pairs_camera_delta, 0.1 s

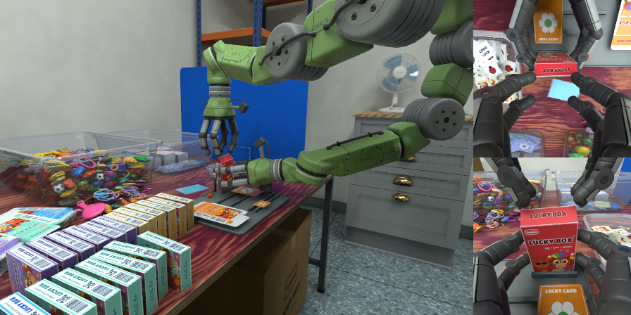R -28 47 828, -83 8 54, 53 -17 83, 61, tips 18 -39 147, 18 37 146, -18 39 147, -18 -38 146. L -49 -23 832, -1 98 20, -54 16 -82, 44, tips 19 31 147, 18 -29 146, -18 -31 147, -18 31 147. Base. Camera 269, 1 -98 -20

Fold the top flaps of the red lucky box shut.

R: position x=+0 y=+0 z=+0 rotation rx=+0.0 ry=+0.0 rz=+0.1 grip=+3 thumb thumb_x=+0 thumb_y=-2 thumb_z=+0 index index_x=+0 index_y=+1 index_z=+0 middle middle_x=+0 middle_y=+2 middle_z=+0 ring ring_x=+0 ring_y=-2 ring_z=+0 | L: position x=+0 y=+0 z=+0 grip=+8 thumb thumb_x=+0 thumb_y=+3 thumb_z=+0 index index_x=+0 index_y=-5 index_z=+1 middle middle_x=+0 middle_y=-3 middle_z=+0 ring ring_x=+0 ring_y=+3 ring_z=+0 | base forward=+0 left=+0 turn_left=+0.0
